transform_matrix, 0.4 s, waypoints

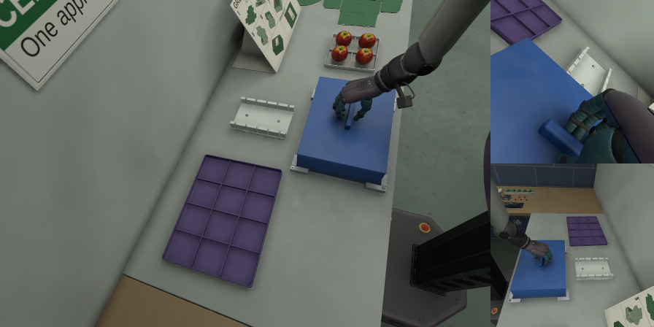R 407 -185 102, 2 1 -100, 99 12 2, 25, tips 15 26 124, 21 67 125, 4 65 126, -13 63 122, -28 65 110. Base. Camera 451 376 770, 27 -42 -87, -94 -33 -13
matrix: -0.121 0.992 0.018 0.407 0.993 0.121 0.008 -0.185 0.005 0.019 -1.000 0.102; gripper: 0.025; thumb: 0.015 0.026 0.124; index: 0.021 0.067 0.125; middle: 0.004 0.065 0.126; ring: -0.013 0.063 0.122; little: -0.028 0.065 0.110
base: 0.000 0.000 0.000

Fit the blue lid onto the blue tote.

matrix: -0.120 0.993 0.018 0.404 0.993 0.120 0.008 -0.184 0.006 0.019 -1.000 0.153; gripper: 0.054; thumb: 0.015 0.012 0.124; index: 0.021 0.081 0.125; middle: 0.004 0.080 0.125; ring: -0.013 0.081 0.122; little: -0.028 0.083 0.109
